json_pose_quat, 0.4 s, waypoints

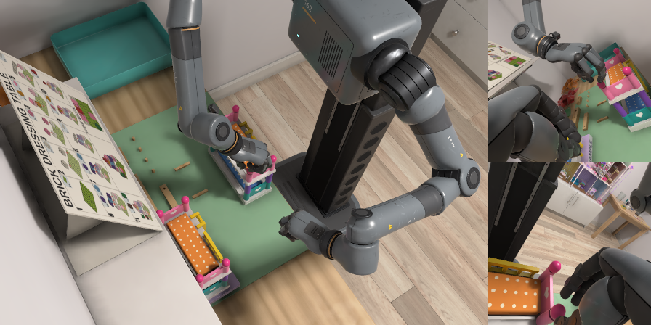R 351 95 227, 1 0 -100, -89 46 -1, 23, tips 17 26 123, 25 65 125, 6 66 125, -13 40 66. L 359 311 250, 13 -32 -94, -36 87 -34, 0, tips 17 -42 124, 24 -54 124, 6 -50 124, -13 -41 61. Base. Camera 763 646 1415, -29 -41 -86, -87 49 6
{"right": {"position": [0.351, 0.095, 0.227], "rotation": [0.003, -0.521, 0.853, -0.002], "gripper": 0.023, "thumb": [0.017, 0.026, 0.123], "index": [0.025, 0.065, 0.125], "middle": [0.006, 0.066, 0.125], "ring": [-0.013, 0.040, 0.066]}, "left": {"position": [0.359, 0.311, 0.250], "rotation": [0.032, -0.195, 0.965, -0.171], "gripper": 0.000, "thumb": [0.017, -0.042, 0.124], "index": [0.024, -0.054, 0.124], "middle": [0.006, -0.050, 0.124], "ring": [-0.013, -0.041, 0.061]}, "base": [0.000, 0.000, 0.000]}

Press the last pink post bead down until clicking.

{"right": {"gripper": 0.010, "thumb": [0.017, 0.031, 0.123], "index": [0.024, 0.056, 0.124], "middle": [0.006, 0.058, 0.125]}, "left": {"thumb": [0.017, -0.045, 0.122], "index": [0.024, -0.052, 0.124], "middle": [0.006, -0.049, 0.124], "ring": [-0.013, -0.042, 0.061]}}
